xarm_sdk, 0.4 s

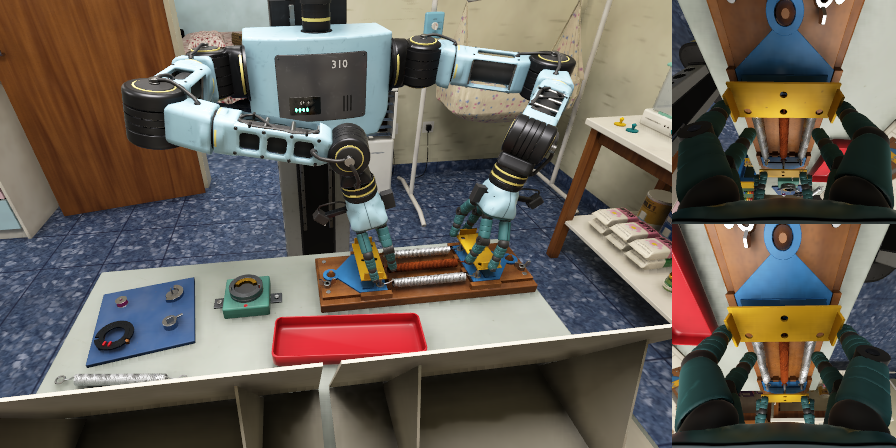R 421 51 60, 1 26 -97, -100 7 0, 106, tips 19 -60 132, 19 62 131, -19 41 135, -19 -41 135. L 433 239 59, -2 -27 -96, 100 -7 0, 106, tips 19 60 131, 19 -62 131, -19 -41 135, -19 42 135. Base. Camera 997 -133 535, -81 15 -56, 19 98 -1
right.set_servo_cartesian([420.7, 51.4, 59.9, 179.8, 15.0, -93.8])
right.set_gripper_position(806)
right.move_thumb(18.9, -60.3, 131.6)
right.move_index(18.6, 61.8, 131.3)
right.move_middle(-18.6, 41.1, 135.0)
right.move_ring(-18.6, -41.0, 135.0)
left.set_servo_cartesian([432.7, 238.6, 59.5, -179.9, 15.5, 86.2])
left.set_gripper_position(806)
left.move_thumb(18.7, 60.2, 131.0)
left.move_index(18.6, -62.0, 131.2)
left.move_middle(-18.6, -41.5, 134.8)
left.move_ring(-18.6, 42.2, 134.9)
base.move(0.0, 0.0, 0.0)

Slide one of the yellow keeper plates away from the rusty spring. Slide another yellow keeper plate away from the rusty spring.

right.set_servo_cartesian([418.5, 12.1, 54.4, 179.7, 19.6, -93.9])
right.set_gripper_position(693)
right.move_thumb(18.9, -47.7, 134.2)
right.move_index(18.6, 42.1, 135.5)
right.move_middle(-18.6, 40.7, 135.0)
right.move_ring(-18.6, -40.6, 135.0)
left.set_servo_cartesian([435.7, 277.8, 53.7, -179.9, 20.2, 86.0])
left.set_gripper_position(695)
left.move_thumb(18.7, 48.4, 133.9)
left.move_index(18.6, -41.9, 134.7)
left.move_middle(-18.6, -41.1, 134.8)
left.move_ring(-18.6, 41.8, 134.9)
base.move(-0.1, -0.1, 0.0)
